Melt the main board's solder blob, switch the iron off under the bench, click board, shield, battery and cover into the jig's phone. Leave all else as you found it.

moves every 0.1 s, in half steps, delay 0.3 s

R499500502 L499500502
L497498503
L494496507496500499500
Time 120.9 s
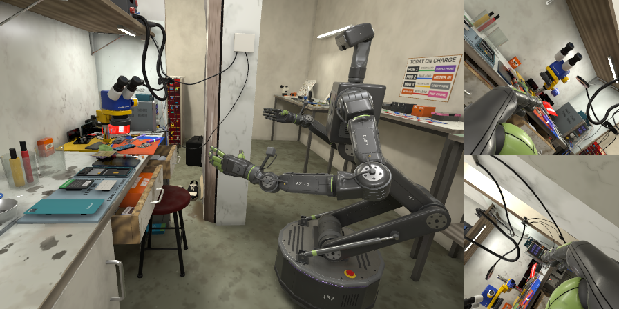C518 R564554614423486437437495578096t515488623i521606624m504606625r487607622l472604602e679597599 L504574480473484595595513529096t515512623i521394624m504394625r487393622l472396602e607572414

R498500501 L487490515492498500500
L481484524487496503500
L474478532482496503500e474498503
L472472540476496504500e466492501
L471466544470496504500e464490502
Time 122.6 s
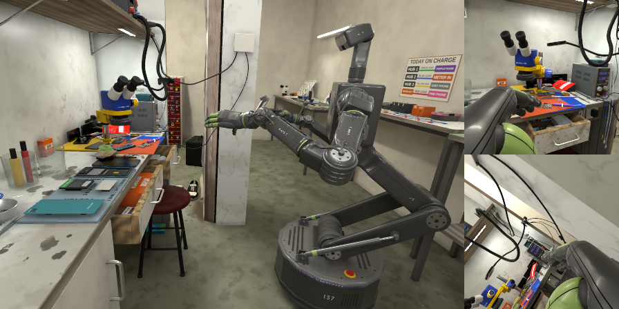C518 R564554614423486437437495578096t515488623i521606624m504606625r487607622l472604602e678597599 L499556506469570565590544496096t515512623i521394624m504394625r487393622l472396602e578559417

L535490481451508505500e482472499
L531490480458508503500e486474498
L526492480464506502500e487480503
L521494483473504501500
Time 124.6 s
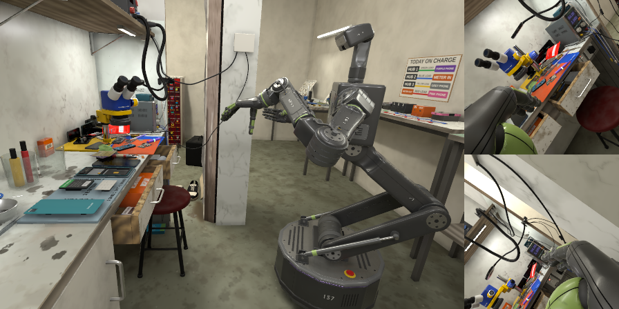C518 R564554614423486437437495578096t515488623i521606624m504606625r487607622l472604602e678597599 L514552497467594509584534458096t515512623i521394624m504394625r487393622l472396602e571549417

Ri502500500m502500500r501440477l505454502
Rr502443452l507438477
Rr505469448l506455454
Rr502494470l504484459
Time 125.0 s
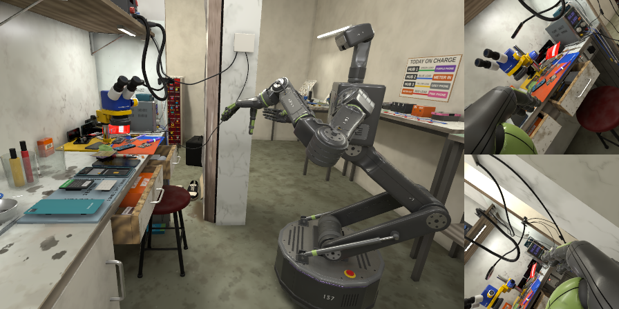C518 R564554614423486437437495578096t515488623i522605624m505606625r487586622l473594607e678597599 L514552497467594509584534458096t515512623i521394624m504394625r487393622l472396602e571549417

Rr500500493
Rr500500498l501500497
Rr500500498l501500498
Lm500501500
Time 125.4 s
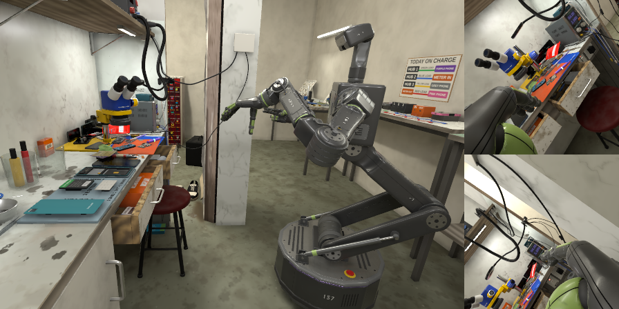C518 R564554614423486437437495578096t515488623i523606624m506606625r490540569l478538566e678597599 L514552497467594509584534458096t515512623i521394624m504394625r487393622l472396602e571549417

Li498500500m500515500r500508501l500501501
Rl500500499 Li496500500m500547485r500538496l502520507
Li495500500m501554465r502562471l505552498
Lm502540454r502552451l507562471
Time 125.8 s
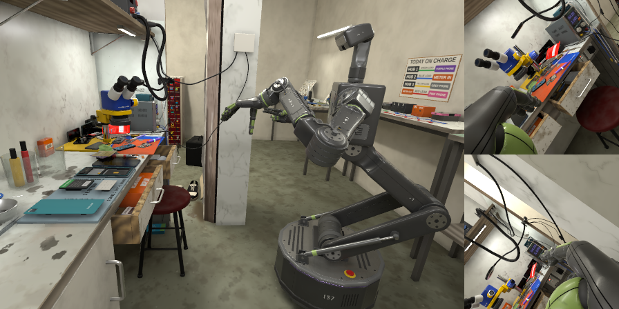C518 R564554614423486437437495578096t515488623i523606624m506606625r490540567l479539561e678597599 L514552497467594509584534458096t515512623i521394624m504394625r487393622l472396602e571549417

Li498500500m502516466r503524452l505539452
Ll502512465
Lm501501495l500499484
hold
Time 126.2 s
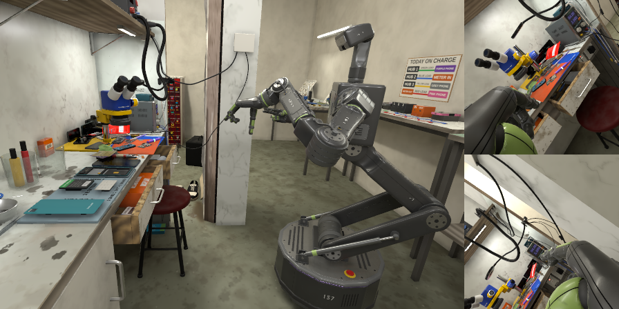C518 R564554614423486437437495578096t515488623i523606624m506606625r490540566l479539560e678597599 L514552497467594509584534458073t515512623i516396624m505452591r489456593l477450598e571549417

Rt500503501i500496501m500496500 Lt500497501i500503501m500500499r500500499l500499497
R491506502504502495500t500512501i500485501m500488500 L498496499t500488502i500511502
R481512501511502491500m500488500 L498496499500502500500t500489501i500511501
R471520500517502484500t500512500i501489500m500488500 Lt500489500i500513497
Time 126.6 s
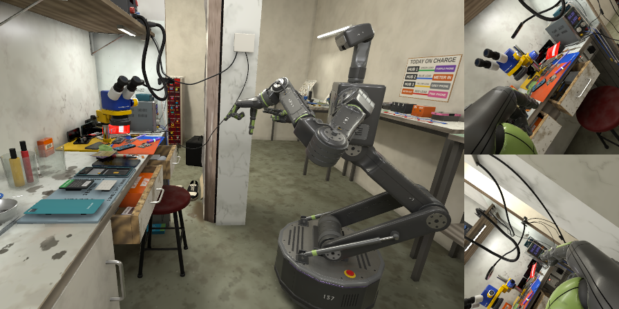C518 R564554614423486437437495578096t515488623i523606624m506606625r490540566l479539560e678597599 L514552497467594509584534458072t515512623i515394624m507456575r490460567l478461561e571549417

R463526500522504479500t500511500i501489500m500488500 L499498502t500492496i500511491
R458528501525506478500t500513500i500488500m500488500 Lt500490490i501514483
R458528501527506477500t500513500i500489500m500488500 Lt500488483
R461526499527506477500t500511500i500488500m501488500 Lt500492487i500503492
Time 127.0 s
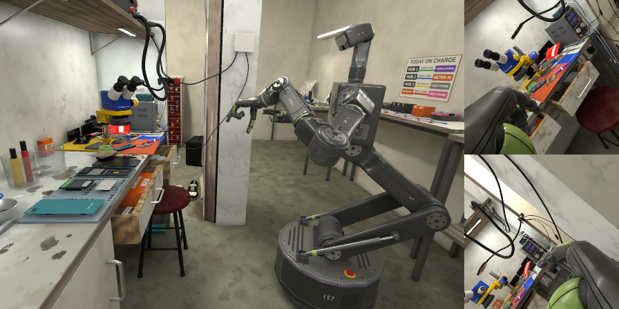C518 R560557614422496437437493578076t515501624i523590625m506593625r490540566l479539560e675598601 L514552497467594510584534458052t515500625i515408625m506456574r490460566l478461560e572548416

R463524500527506477500t500510500i500495500m501488500 Lt500496492i500500498
R466522501527506477500t500508500i500494500m500495500 Lt500497500i500503499l501500499
R469518500527506477500t500503500m500496500 Lt500499499i500501500l501500500
R473514501527504477500t500503500
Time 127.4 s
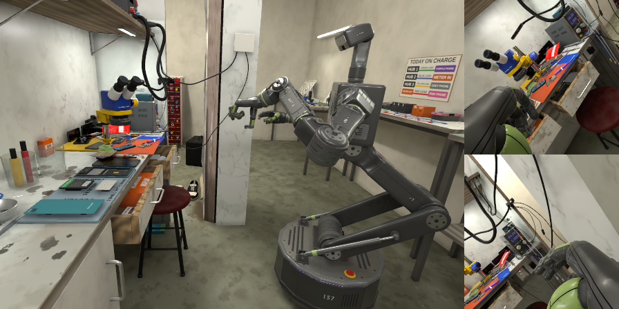C518 R551565614422525443439487578042t515517624i524573626m506575625r490540566l479539560e661601604 L514552497467594510584534458031t516485608i516422608m506456574r490460566l478461560e571548416

R475512501527504477500t500505499i499496499m500495499r500500499l500500499
R481510501527506477500t500502500i500500499m500499500l500501500 Li500499500
R485506500525506478500i500501500m500501500l501500500
R489500501525504478500l501500500
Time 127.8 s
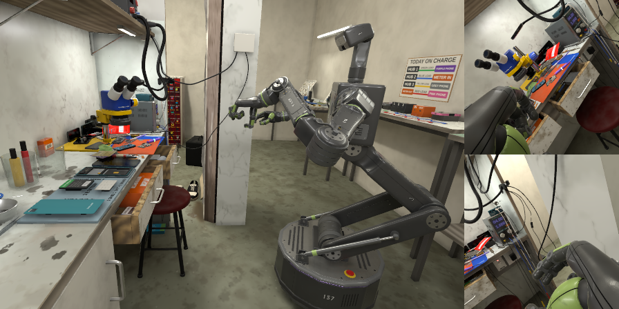C518 R545570614425546452439482577032t515523624i524569626m507570625r490540566l479539560e653602608 L514552497467594510584534458029t516484607i516423608m506456574r490460566l479461560e571548416

R493498502527504477500r500500501
R498496501527504477500
R503494503527506477500
R508490502527506477500
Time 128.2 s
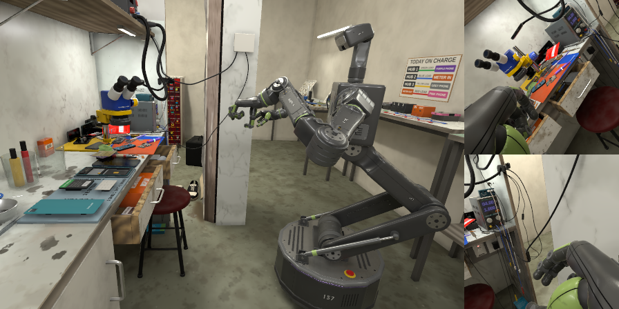C518 R542572615433567466439477576029t515525624i524569625m507569625r490540566l479539560e643600613 L514552497467594510584534458029t516484607i516423608m506456574r490460566l479461560e571548416

R512488503527504477500
R515486504527504477500
R519484505527504477500
R521484506525504478500
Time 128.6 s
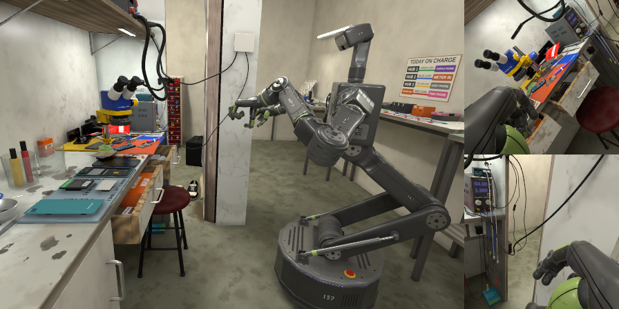C518 R542572616446582485437472573030t515525624i524570625m507569625r490540566l479539559e633596619 L514552497467594510584534458029t516484607i516423608m506456574r490460566l479461560e571548416

R519486505522504479500
R515488504519504485500
R512490503513502489500
R508494502506500493500
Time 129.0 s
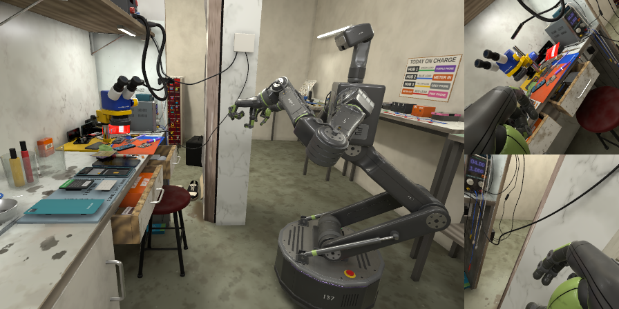C518 R547569618460592504435469569030t515525624i524570625m507569625r490540566l479539559e624591625 L513552497467594510584534458029t516484607i516423608m506456574r490460566l479461560e571548416

hold
hold
R499500502
hold
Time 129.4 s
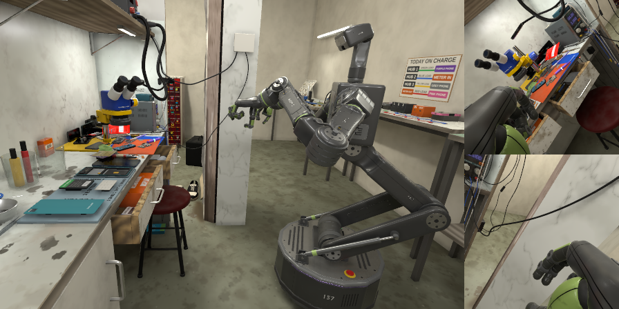C518 R550567619469594515433467567030t515525624i524570625m507569625r490540566l479539559e619587628 L513552497467594510584534458029t516484607i516423608m506456574r490460566l479461560e571548416

hold
L502496499
hold
hold
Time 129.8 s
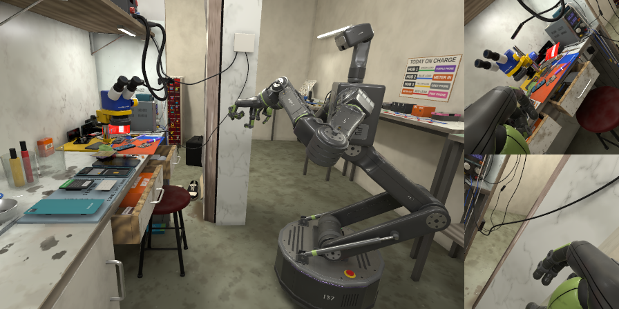C518 R550567619469594515433467567030t515525624i524570625m507569625r490540566l479539559e619587628 L513552497467594510584534458029t516484607i516423608m506456574r490460566l479461560e571548416

hold
hold
B502501501
B507503503
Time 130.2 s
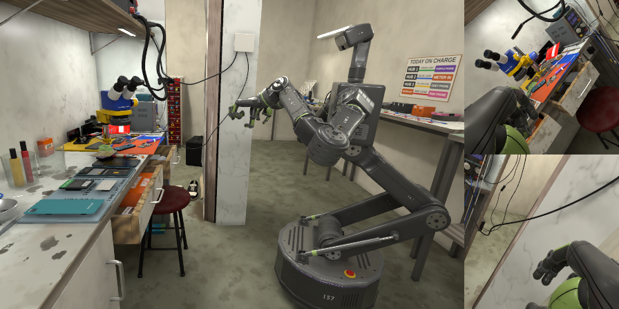C518 R550567619469594515433467567030t515525624i524570625m507569625r490540566l479539559e619587628 L514552496467594510584534458029t516484607i516423608m506456574r490460566l479461560e572548416

B515507507
B523511511
B531514515
B538517518
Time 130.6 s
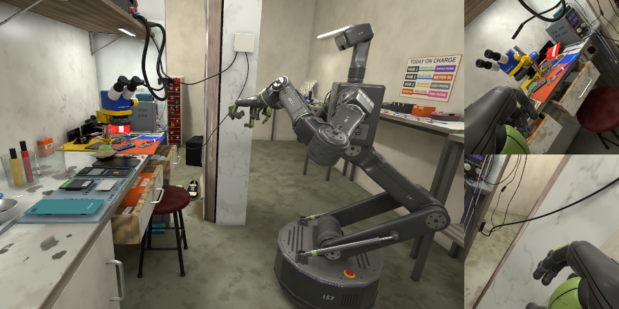C518 R548567619469594514433467567030t515525624i524570625m507569625r490540566l479539559e618587627 L513551496467594509584534458029t516484607i516423608m506456574r490460566l479461560e571548416

B545521521
B550524523
B555526525
B559528528
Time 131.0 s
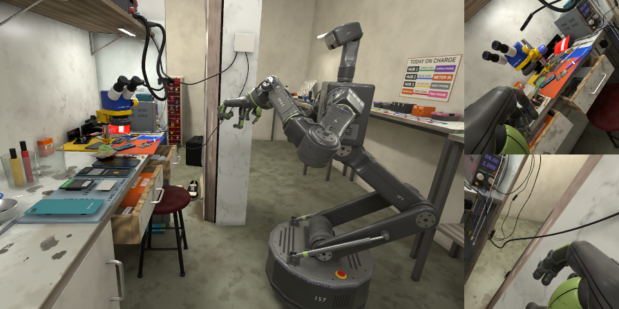C518 R527567611468594513430467563030t515525624i524570625m507569625r490540566l479539559e592587623 L498552487466594508586534462029t516484607i516423608m506456574r490460566l479461560e558548408

B561529529
B562530529
B563530529
B562530530
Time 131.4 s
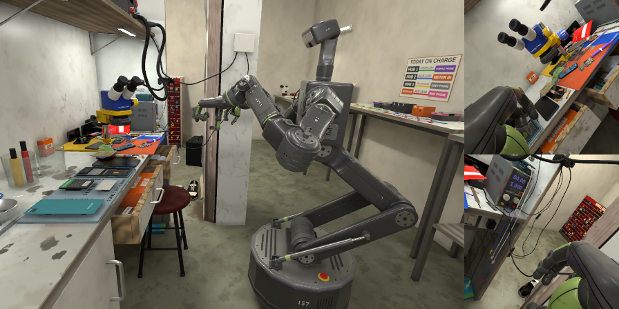C518 R499567599467594511425467558030t515525624i524570625m507569625r490540566l479539559e567587616 L478552473466594505589534468029t516484607i516423608m506456574r490460566l479461560e545548400

B560529529
B557527527
B553525525
B548523523
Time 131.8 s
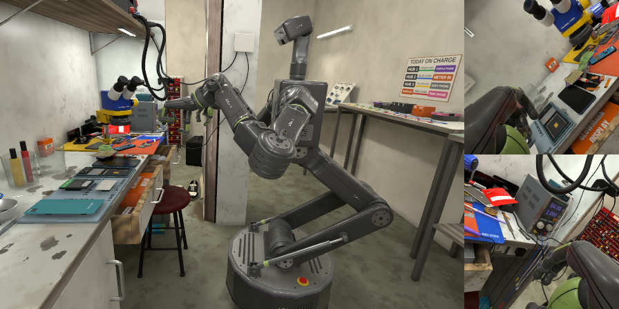C518 R463567581467594508420468551030t515525624i524570625m507570625r490540566l479539559e529587604 L454552453466594502591534476029t516484607i516423608m506456574r490460566l479461560e528548387

B543520520
B536517517
B529513513
B521509510
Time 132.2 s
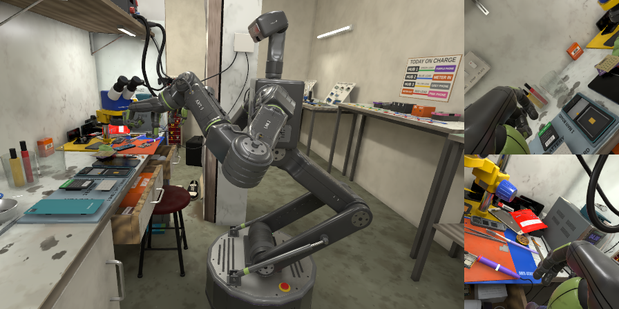C518 R434567562466594505417468545030t515525624i524570625m507570625r490540566l479539559e498587590 L434552434466594500593534484029t516484607i516423608m506456574r490460566l479461560e514548374

R503498503500500500500 B512506506
hold
L503496503500500500500
hold
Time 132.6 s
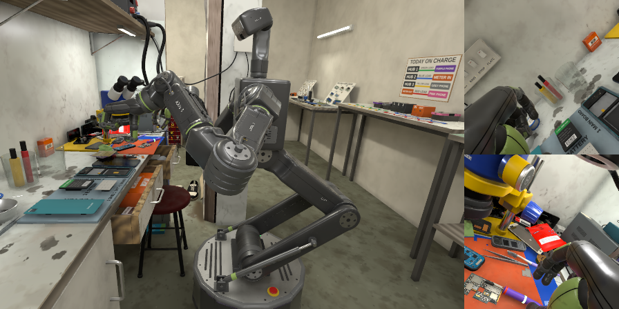C518 R418567551466594504415468541030t515525624i524570625m507570625r490540566l479539559e482587582 L424552423466594498593534488029t516484607i516423608m506456574r490460566l479461560e506548366

hold
hold
L500500500
hold
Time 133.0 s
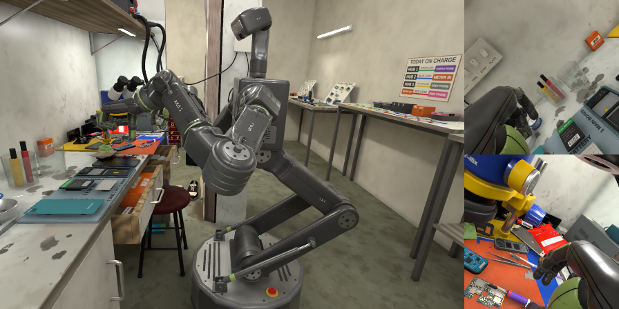C518 R418567550466594504415468541030t515525624i524570625m507570625r490540566l479539559e480587581 L424552422466594498593534488029t516484607i516423608m506456574r490460566l479461560e505548366

hold
R499500502
R494510507500498494500
R487520515498498485500
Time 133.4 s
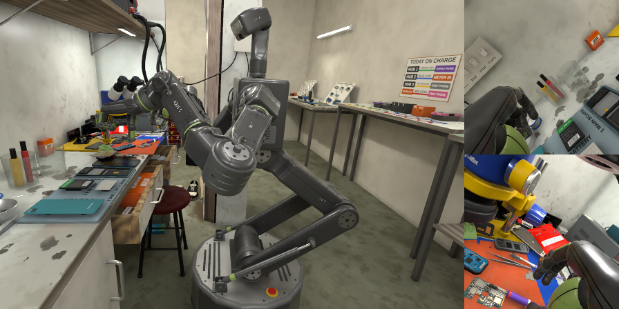C518 R417567550466594504415468541030t515525624i524570625m507569625r490540566l479539559e480587581 L424552422466594498593534488029t516484607i516423608m506456574r490460566l479461560e505548365

R479532521498498477500
R474540526498496470500
R471542527497496468500
R474538526497496472500
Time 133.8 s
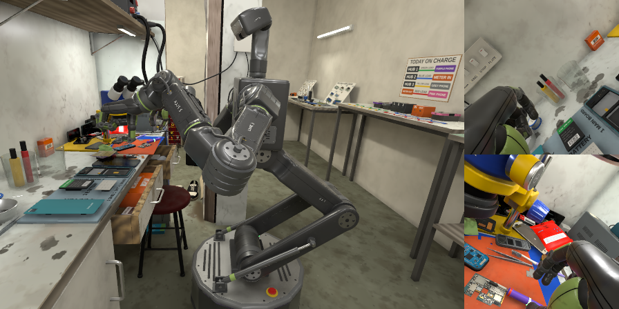C518 R416570551471596503413472540030t515525624i524570625m507569625r490540566l479539559e480587581 L424552422466594498593534488029t516484607i516423608m506456574r490460566l479461560e505548365

R482528520498496479500
R488518513499498487500
R494508507500500494500
hold
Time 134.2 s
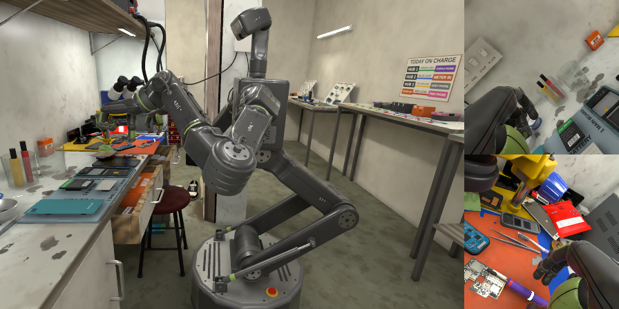C518 R411580557495600500408496538030t515525624i524570625m507570625r490540566l479539559e478585582 L424552422466594498593534488029t516484607i516423608m506456574r490460566l479461560e505548365

hold
hold
hold
R501498502
